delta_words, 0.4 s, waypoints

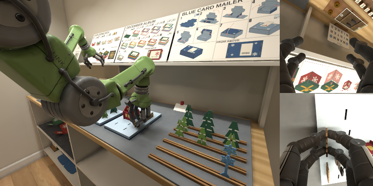R -20 294 543, -12 99 9, -78 -15 61, 0, tips 19 -5 145, 18 7 146, -18 6 146, -18 -6 146. L -327 42 989, 16 77 62, -99 12 11, 85, tips 18 50 147, 18 -51 146, -18 -51 146, -18 51 146. Base. Camera 348, -1 27 96, 100 5 0

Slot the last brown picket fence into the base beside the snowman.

R right 2 down 2 near 2 tipaway 0t500528480i500457465m500458467r500541467 L right 1 tipaway 0 close 1t500499500i500501500m500501500r500499500 B500500500
